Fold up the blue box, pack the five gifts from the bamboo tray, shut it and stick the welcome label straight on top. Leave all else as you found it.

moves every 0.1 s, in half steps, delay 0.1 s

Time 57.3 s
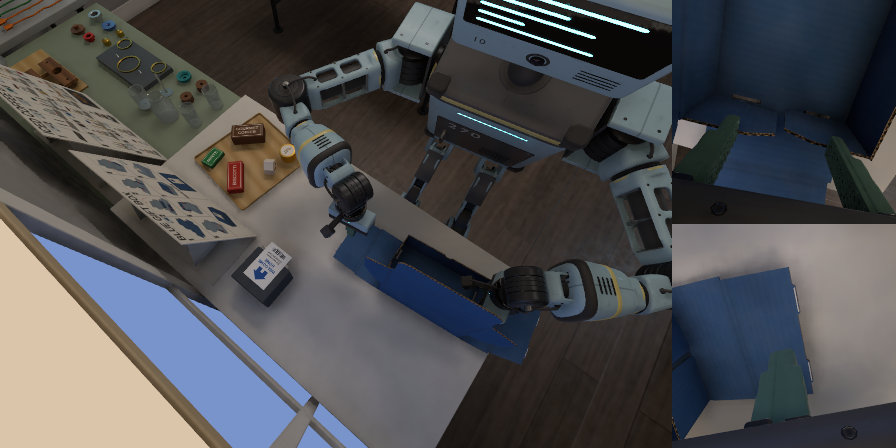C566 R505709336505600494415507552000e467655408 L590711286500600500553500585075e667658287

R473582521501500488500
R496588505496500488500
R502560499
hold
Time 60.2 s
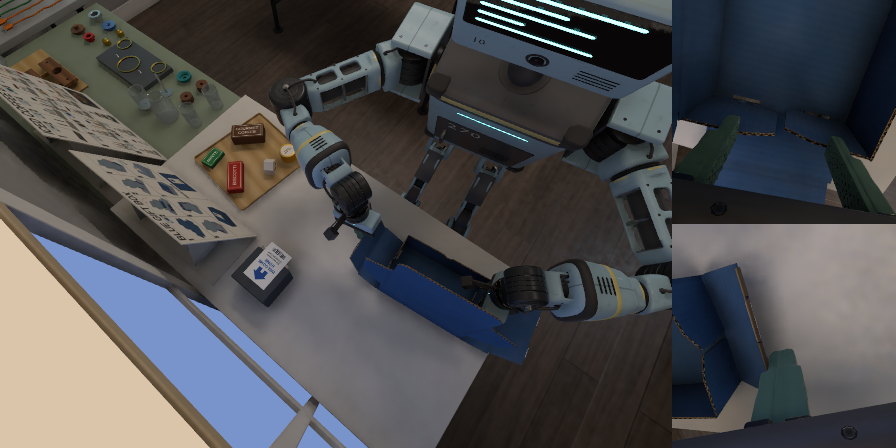C566 R515704330517598489417521552000e469656404 L590711286500600500553500585075e667658287

R531486477493500486540
R529492478492500484540
R523502483490500485535
R522510486490500485500
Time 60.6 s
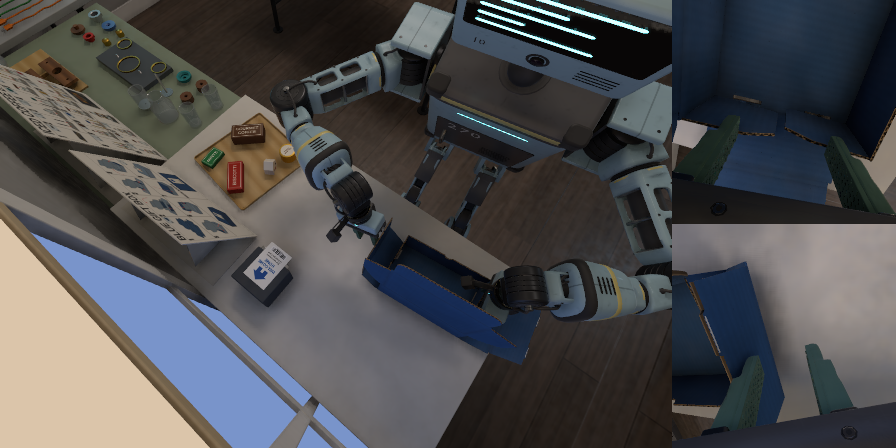C566 R521702326528595483420533550059e469658403 L590711286500600500553500585075e667658287

R524514485493500486500
R534514478494500489500e508510485
R548514470496500493500e514508470
R554512465498500496500e521510455
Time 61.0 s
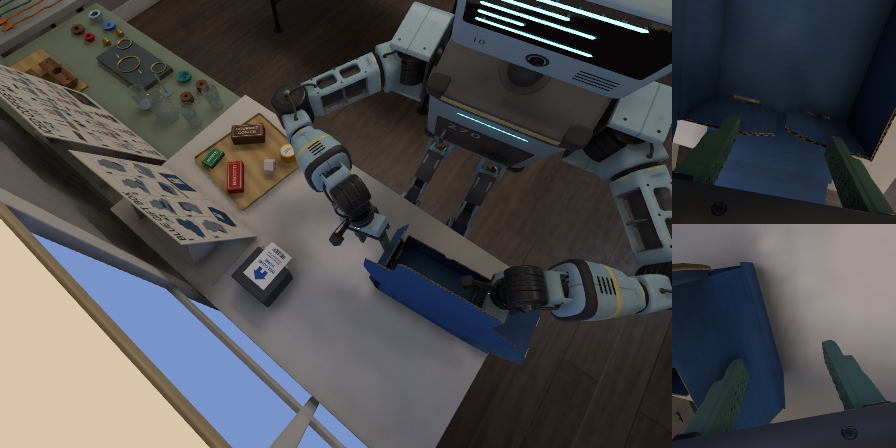C566 R527703322535591478423541548065e471660401 L590711286500600500553500585075e668658287

R556514464e525510448
R554516465
R552516466501500502500
R534520478507500512500
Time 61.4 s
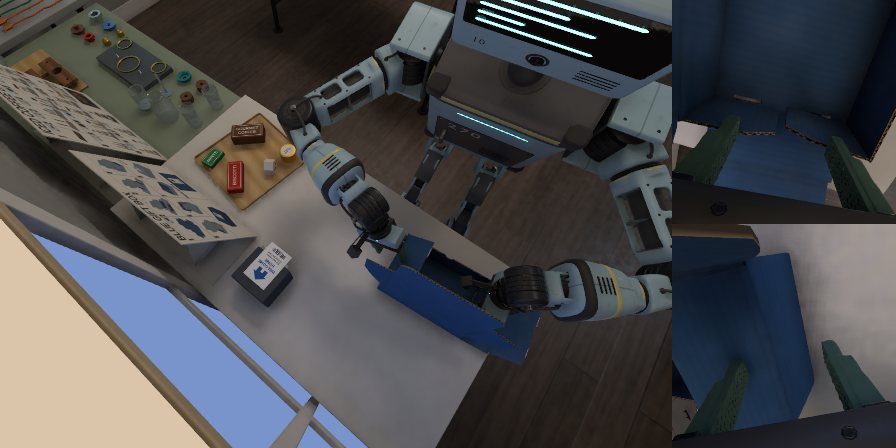C566 R540706314536591478423542548065e476662390 L590711286500600500553500585075e668658287

R510524493512500523500
R497526499513500529500
R494530501512500532500
R490532503509500534500
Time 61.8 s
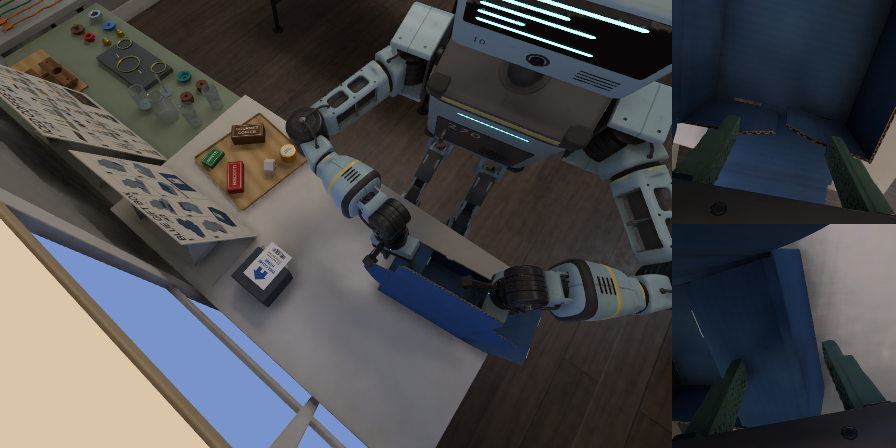C566 R541711313520597485417525551065e482660381 L590711286500600500553500585075e667658287

R488534504507502535500e525484466
R484534504501502531500
R482530505498502526500
R487518505497502515500
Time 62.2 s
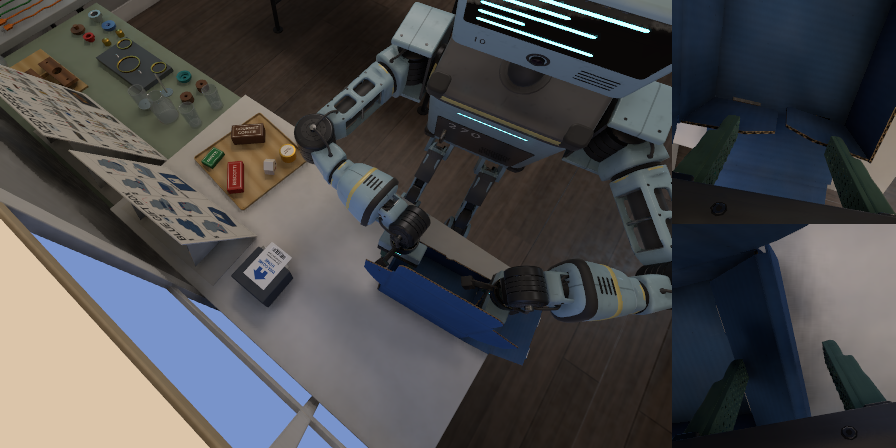C566 R539717314497599487415504552066e486658376 L590711286500600500553500585075e667658287

hold
R497504499501500502500
hold
hold
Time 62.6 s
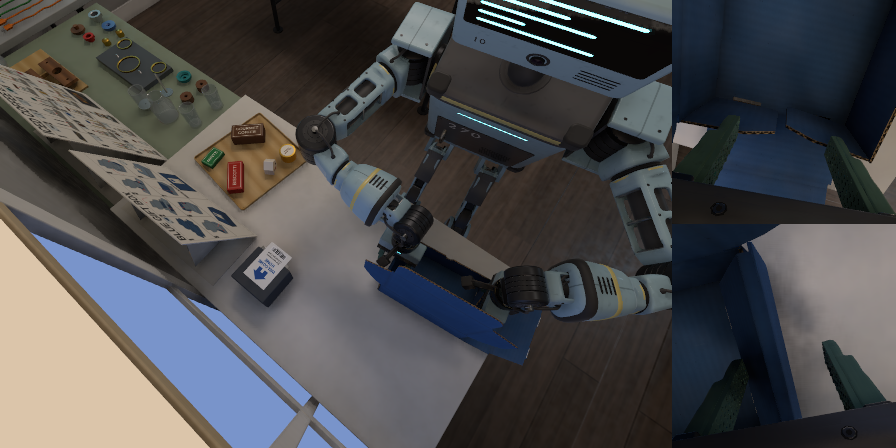C566 R538719315492599486415501553066e486658376 L590711286500600500553500585075e668658287

R499506494496500505460
R502510490490500507460
R500510491487500509460
R497506495485500510460
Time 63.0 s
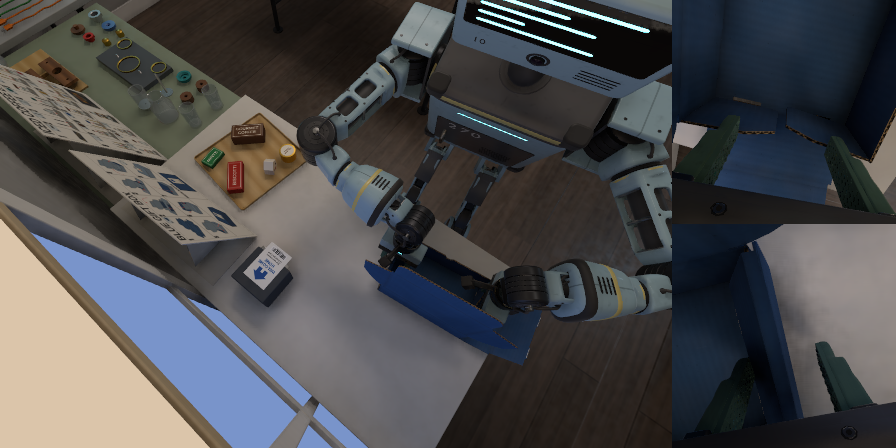C566 R538720313488597480415500553033e487659375 L590711286500600500553500585075e667658287

R495502496483500511467
R495500496481500512500
R497500495480500513500
R497498495478500514500e500496500
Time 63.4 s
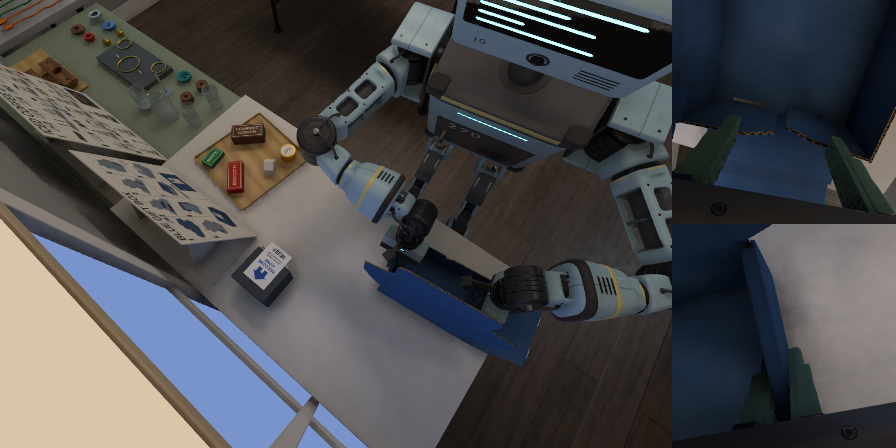C566 R537720313481593468415500553009e486659376 L590711286500600500553501585075e667658287

R498498496483500511500
hold
hold
R501504497494498505509
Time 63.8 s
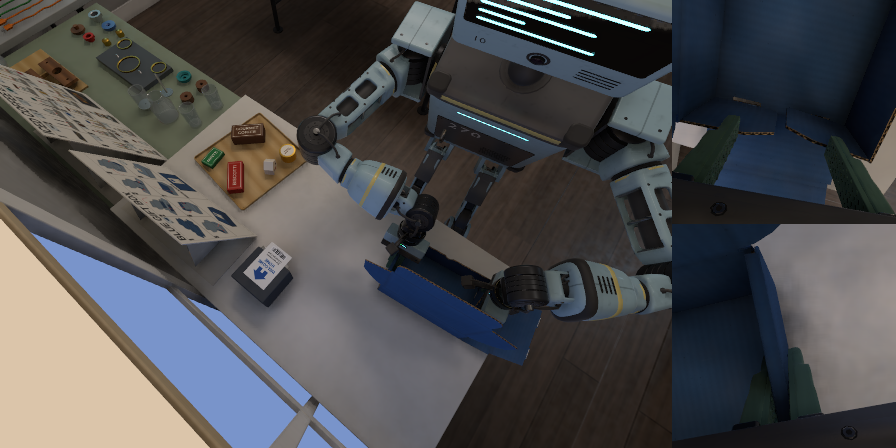C566 R537720312478591464415500553009e486658376 L590710286500600499553501585075e668658288

R501506497
R499514498
R500522500
R502528499
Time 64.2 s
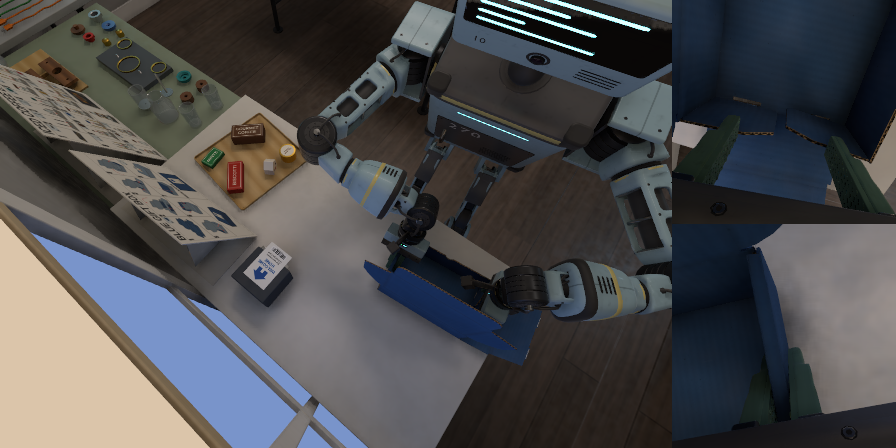C566 R537720312476589461415500553010e486659376 L590711286500600499553501585075e667658288

R502532499
R502532499
R500530500
R500532500
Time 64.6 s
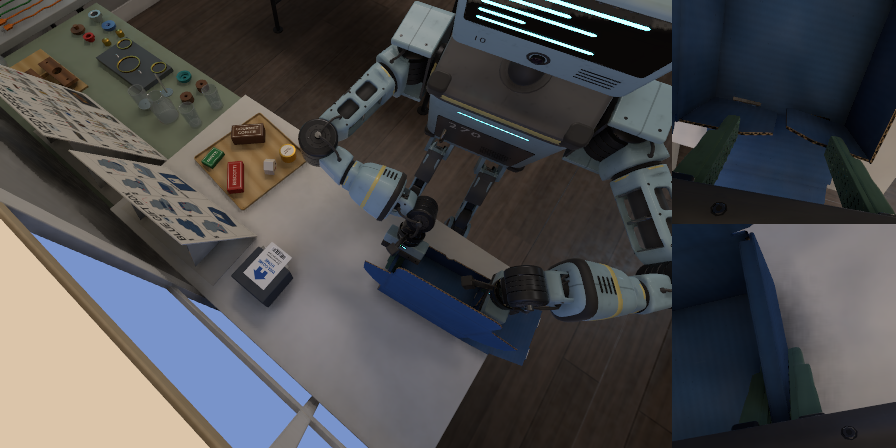C566 R537723312476589461415500553010e487661376 L590710286500600499553501585075e667658288

R500534500
hold
hold
hold
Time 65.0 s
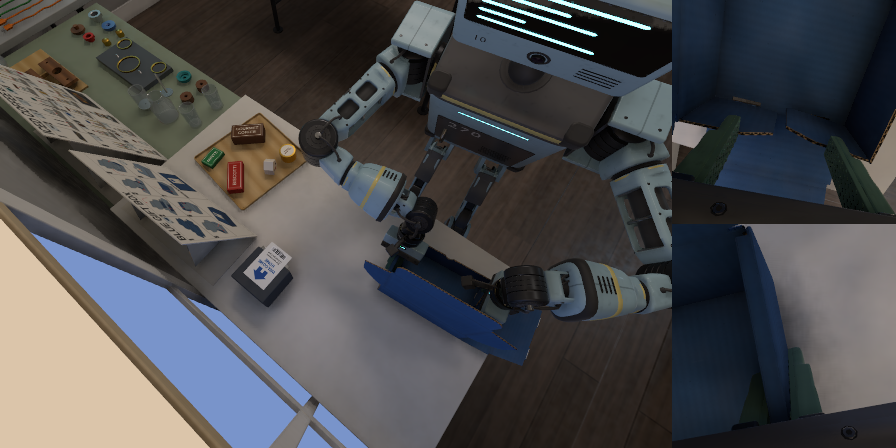C566 R537724312477590463415500553010e487662376 L590711286500600500553501585074e667658287

R499526498496498502514 L512476493501494502460
R499522498496498502503 L526446484501486502460
L536448474500470500460e535468502
L541476470502452499460
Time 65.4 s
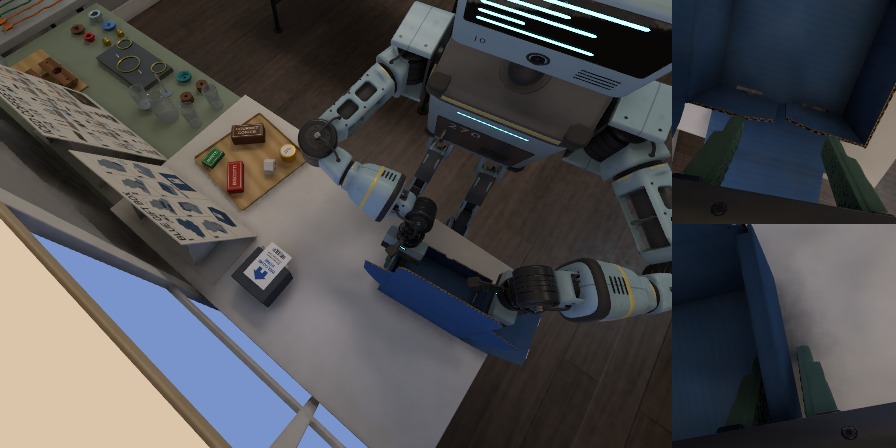C566 R538724312478590462415501552013e486662376 L595703283499600500542501591046e672653288

L547488464502444499460
L552492461503444501466
L551494464503444501500
L549498465502442499500
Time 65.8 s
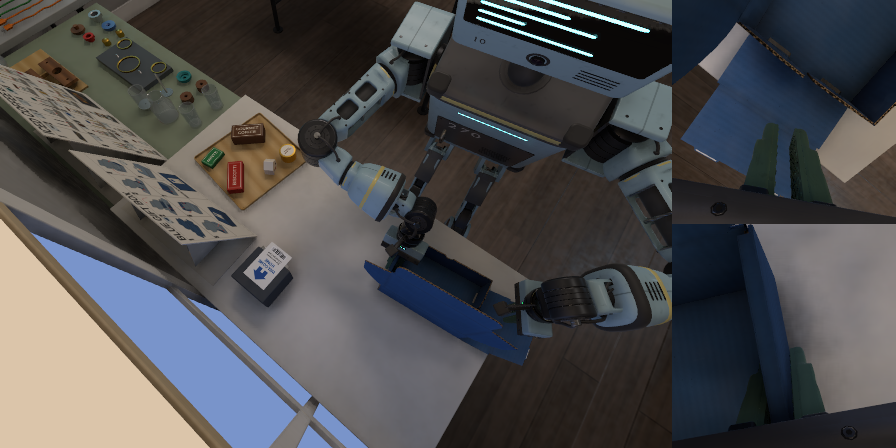C566 R538724312478590462415501552013e486662376 L605700277499600500506500600000e682652290

L548502466503444501500
L548506466505444504500
L545510470507444505500
L541514471507444505500e539500518
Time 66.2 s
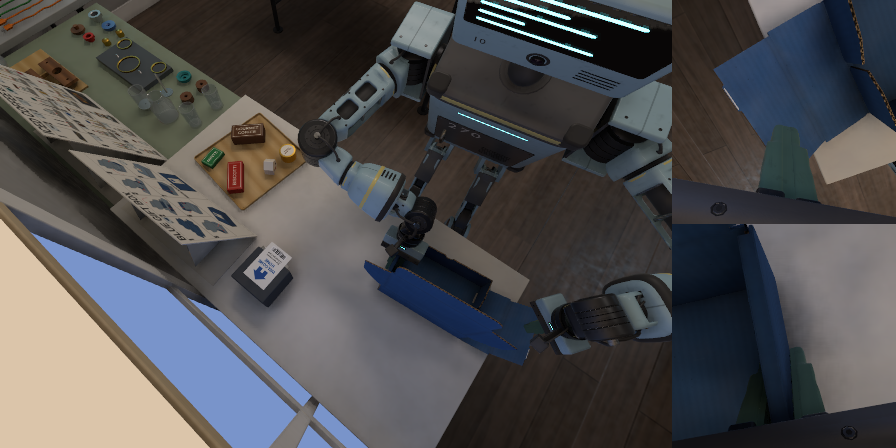C566 R538724312478590462415501552013e486662376 L617701269496600503457496590000e691653294

L533522476507446505500e533500516
L527532479508446507500e525506514
L514554488510446506500e520516512
L502568495512448505500
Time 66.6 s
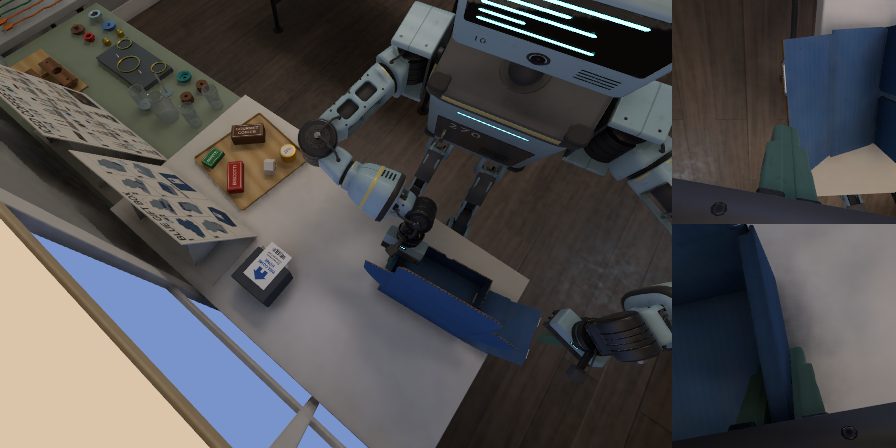C566 R538724312478590462415501552013e486662376 L623707265491599505428489569000e697655297

L497548499508468503500
hold
hold
hold
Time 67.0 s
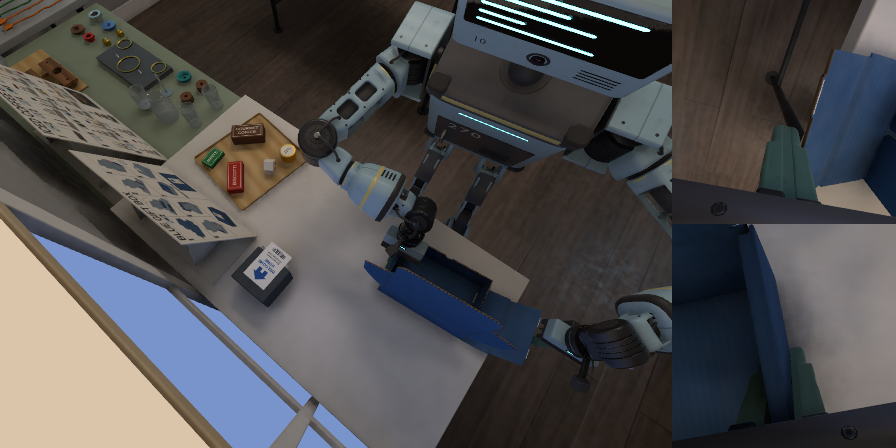C566 R538724312478590462415501552013e486662376 L622715265488599508416486553000e697657297

L491506505
L481506512
L474490516501502502500
L469470519502502504500
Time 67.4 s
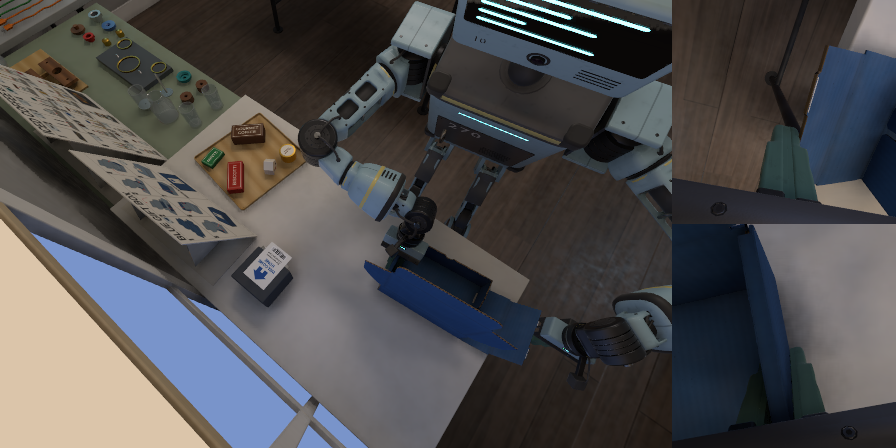C566 R538724312478590462415501552013e486662377 L620715267488599508416486553000e696657297

L466464520505500506500
L465466523507500510500
L476482515
L490496503
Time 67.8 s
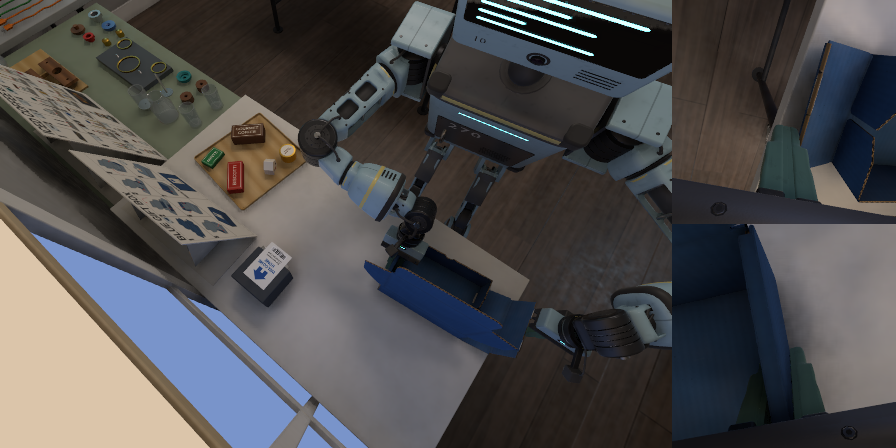C566 R538724312478590462415501552013e486662376 L613707272482598511418479553000e694656295

hold
hold
hold
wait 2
L498504496
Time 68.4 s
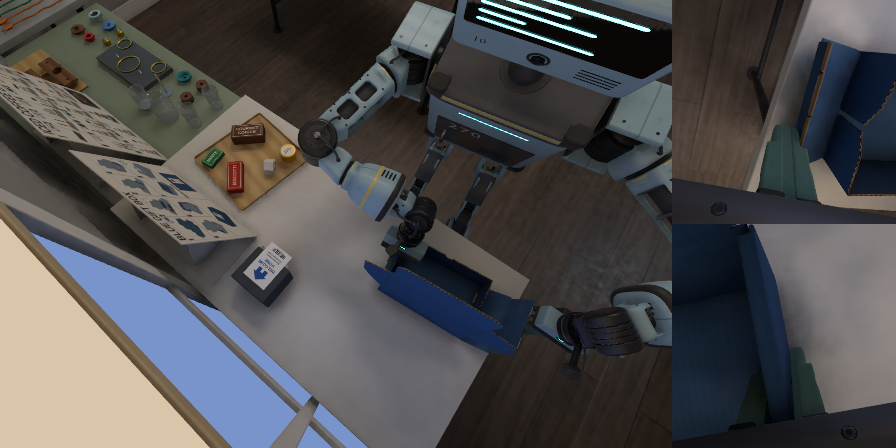C566 R538724312478590462415501552013e486662376 L613707272482598511418479553000e694656295

hold
hold
L499502498
hold
L493498504503500505540
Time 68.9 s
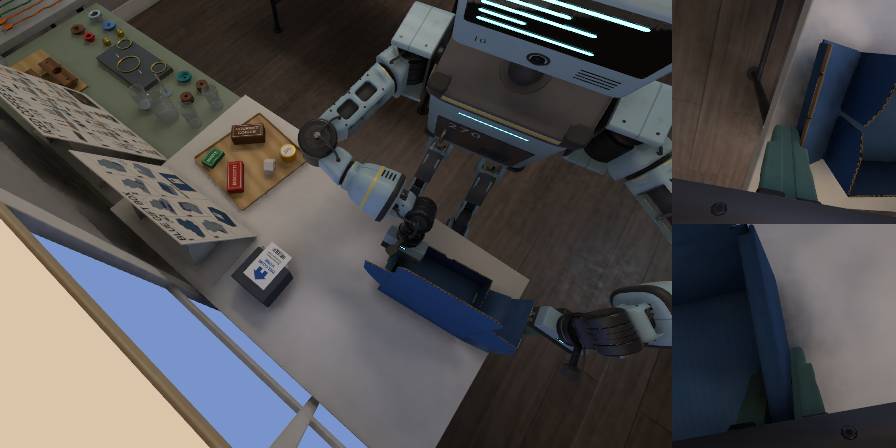C566 R538724312478590462415501552013e486662376 L613707272482598511418479553000e694656295

L481488510507500510540
L475488513509500513540
L477496512510500515540
L479506511510500515536
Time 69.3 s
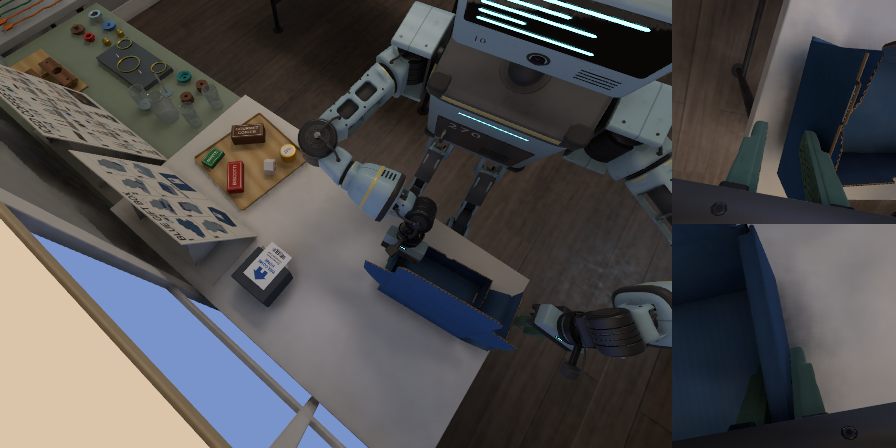C566 R538724312478590462415501552013e486662376 L608705275472594518420467551050e694657296

L479510511509500513500
L470514516507500512500
L458514524505500509500e486506494
L450512529505500504500
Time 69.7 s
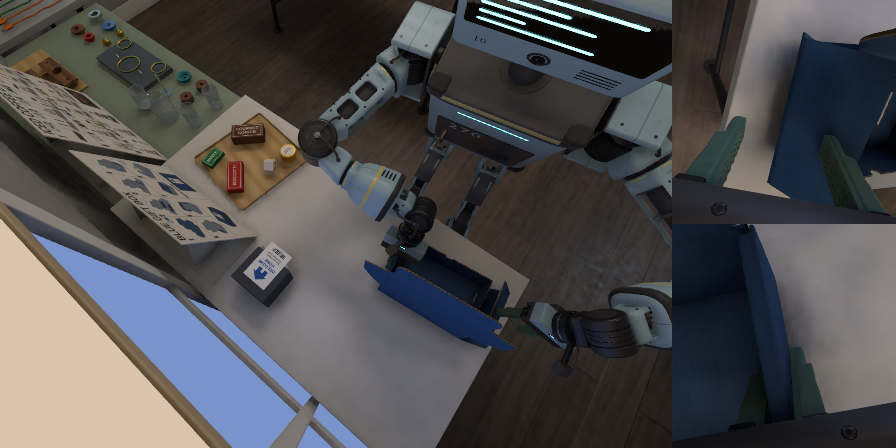C566 R538724312478590462414501552013e486662377 L602707279465591522423458549065e693659295

L445510533
L443512534
L445516533500502500500
L458520524496502493500
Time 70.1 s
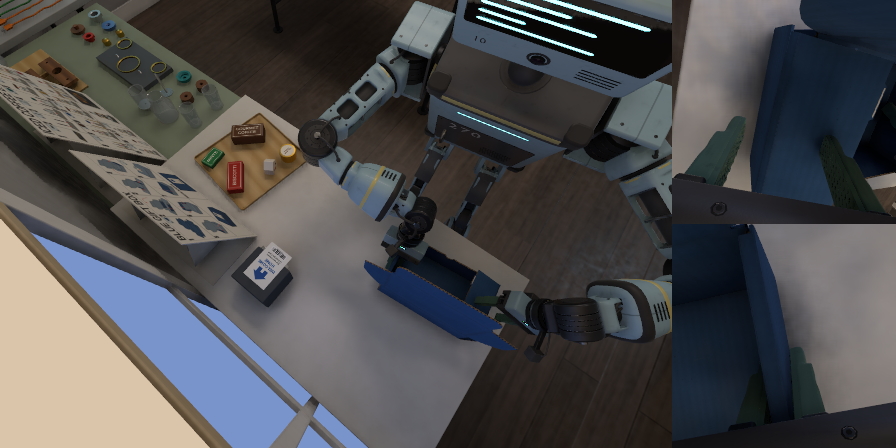C566 R538724312478590462414501552013e486662376 L590709286464590523424457549065e685662292

L481524510491500482500
L497528499483500477500
L504530495478500475500e469488489
L505530493474498476500
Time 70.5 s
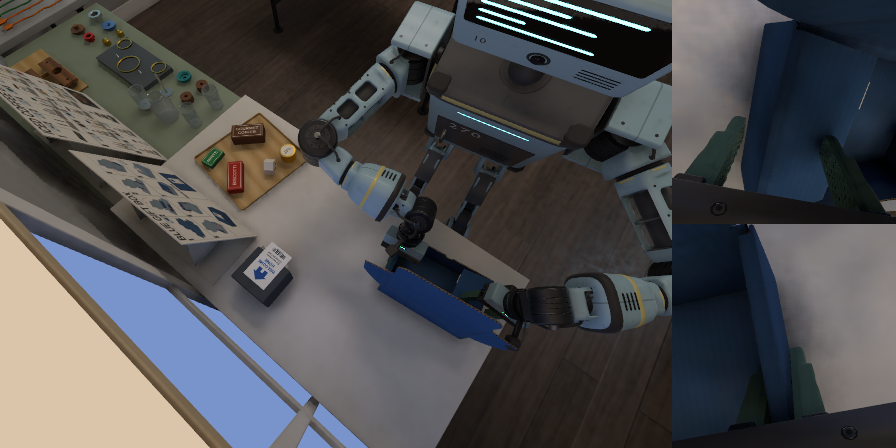C566 R538724312478590462415501552013e486662376 L588714287478597512419475553065e677661290

L507530492473498478500
L508532489473498483500
L510532485474498489500
L510524488481498494500
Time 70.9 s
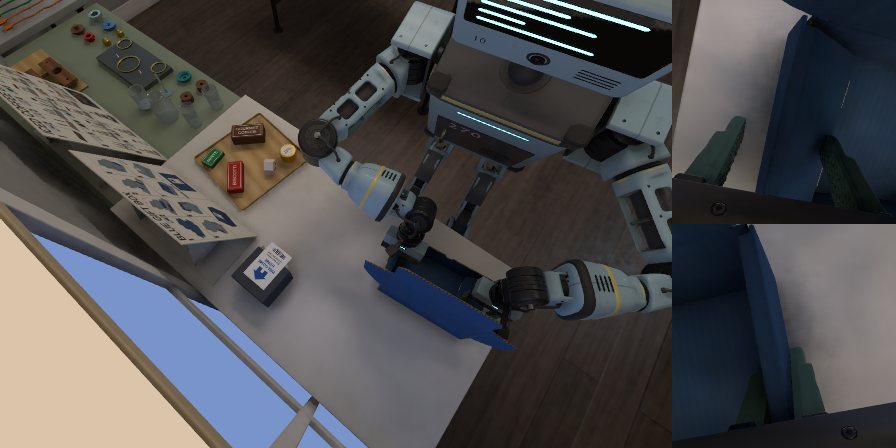C566 R538724312478590462415501552013e486662376 L590720285490599491416496554065e673661289

L505514493
L503506496496500497500
hold
hold
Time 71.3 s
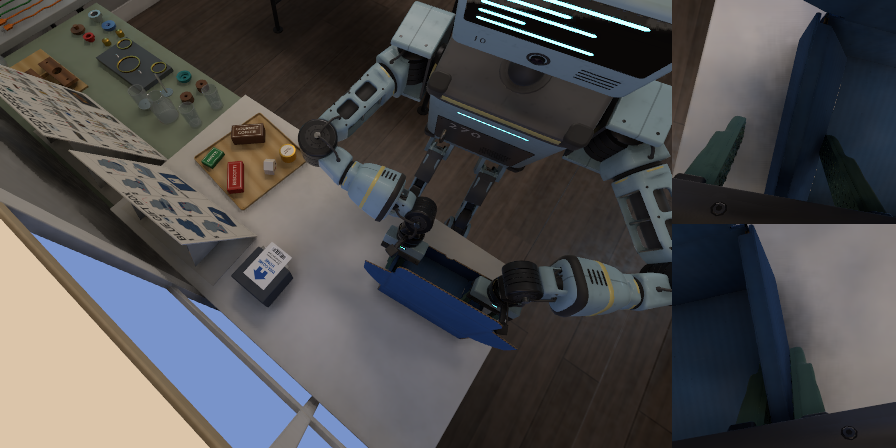C566 R538724312478590462415501552013e486662376 L591722285491599486416500554065e673662289

L498508496496500502460
L497512495491500505460
L497510495486500507460
L496506493485500510460
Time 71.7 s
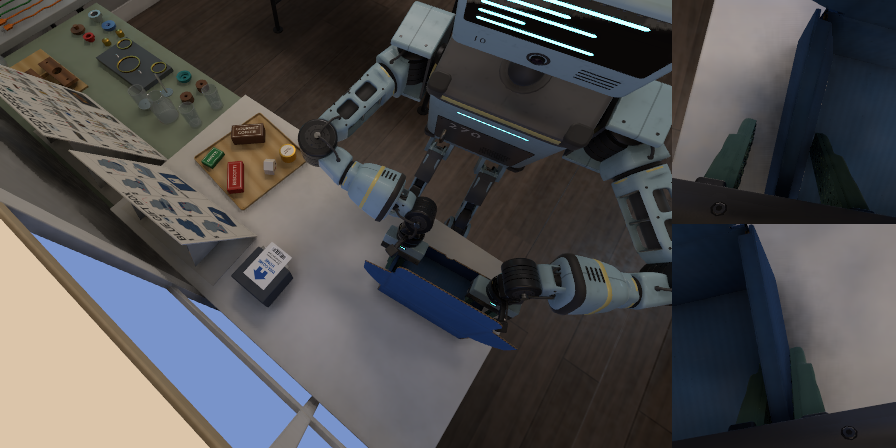C566 R538724312478590462415501552013e487662376 L589723285485597480416499555028e674663289

L503504489482500509465
L506506486481500510500
L502506487478500509500
L499506489475500509500
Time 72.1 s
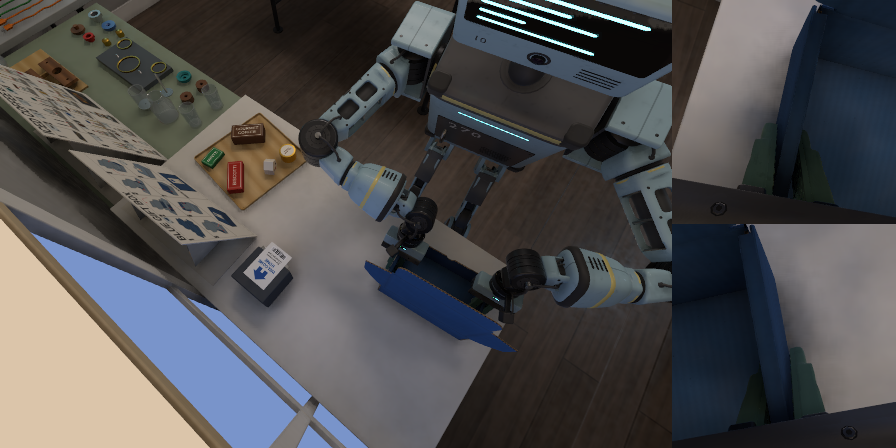C566 R538724312478590462415501552013e487662376 L590722284479592468416499554009e678664291

L495506496484502508500
hold
L496508497
hold
L496508497496500505509
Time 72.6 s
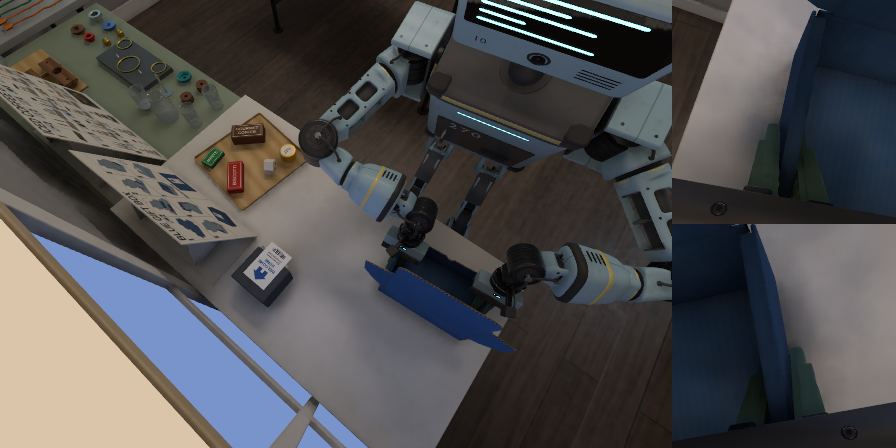C566 R538724312478590462415501552013e487662376 L590722283477590464416500554008e679664291

L496510497
L497512499
L497518499e500502500
L497526499e500504500
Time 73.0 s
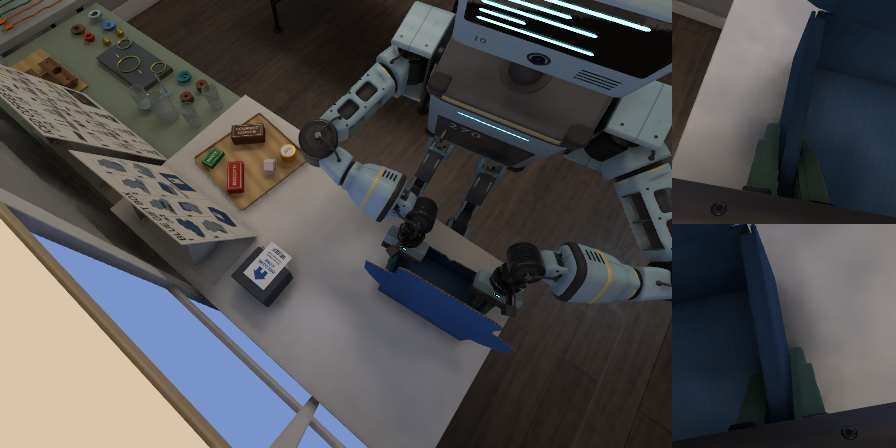C566 R538724312478590462415501552013e487662376 L590723283475589462416500554009e679665291

L497532499
L498532501
L498532501
L498538501
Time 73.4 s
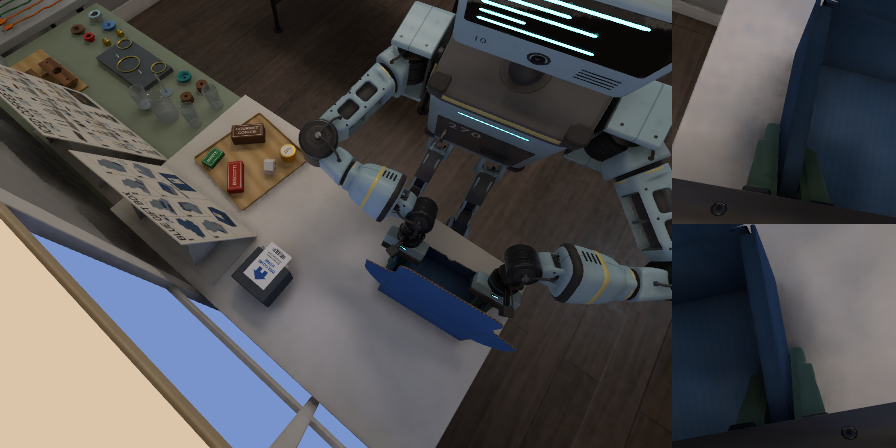C566 R538724312478590462415501552013e487662376 L590725283476589462416500554009e679666291

L497540499
R496522500497500504500 L497544499499500503509
hold
hold
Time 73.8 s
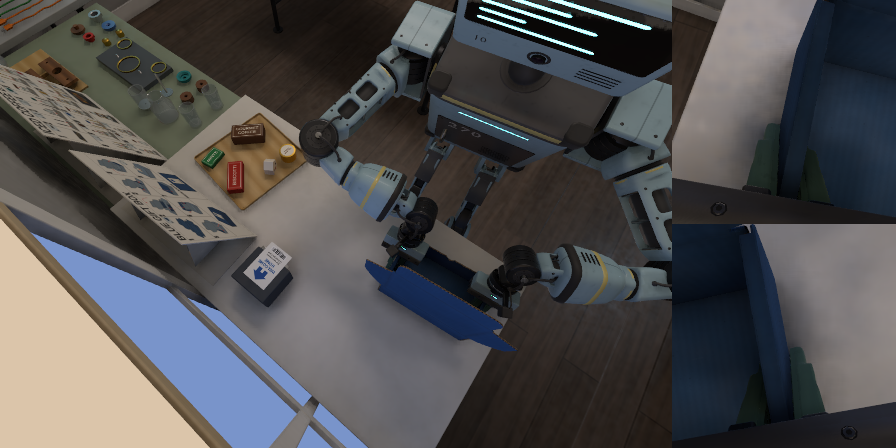C566 R538724312478590463415501552013e487662376 L590726283476590463416500554010e678666291

hold
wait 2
R496522500497500504540 L496540497495500503530
R496522500497500504540
R495520498496500505540
